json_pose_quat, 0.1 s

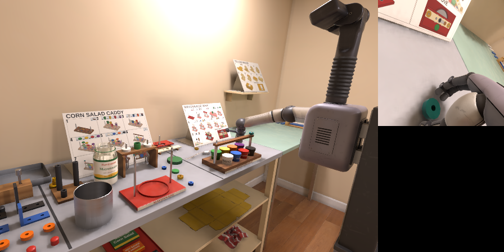R 636 -348 870, 0 0 -100, 50 -86 0, 44, tips 12 11 105, 20 68 106, 6 68 105, -8 34 55. Base. Camera -135 873 1317, 70 -68 -23, -68 -73 6
{"arm": {"position": [0.636, -0.348, 0.870], "rotation": [0.002, 0.965, 0.261, -0.001], "gripper": 0.044, "thumb": [0.012, 0.011, 0.105], "index": [0.020, 0.068, 0.106], "middle": [0.006, 0.068, 0.105], "ring": [-0.008, 0.034, 0.055]}, "base": [0.000, 0.000, 0.000]}

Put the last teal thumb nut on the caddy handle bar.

{"arm": {"position": [0.637, -0.348, 0.863], "rotation": [0.002, 0.965, 0.262, -0.001], "gripper": 0.045, "thumb": [0.011, 0.011, 0.105]}}
